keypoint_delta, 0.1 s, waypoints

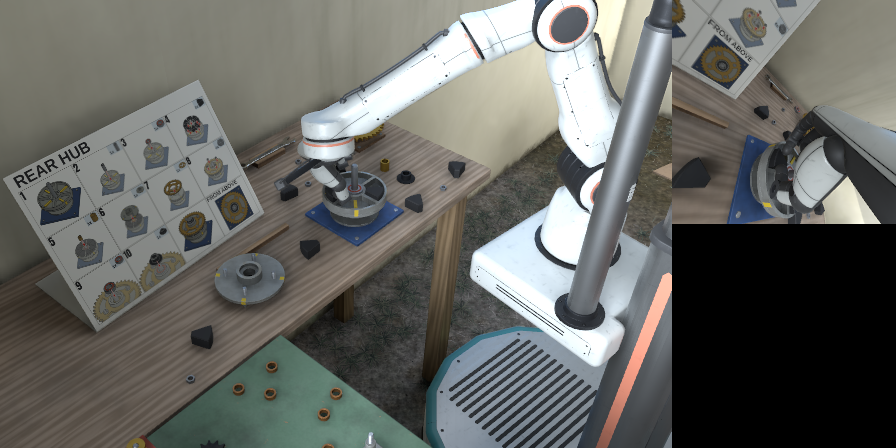R -11 877 1170, 33 93 19, -41 -4 91, 10, tips 24 44 155, 25 87 158, 9 64 89, -14 60 80, -31 59 72. Base. Camera 957, -1 64 77, 100 1 0

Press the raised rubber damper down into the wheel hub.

R503500495495500508504501488t502514494i503484491m500499500r499500500l501500500 B500500500
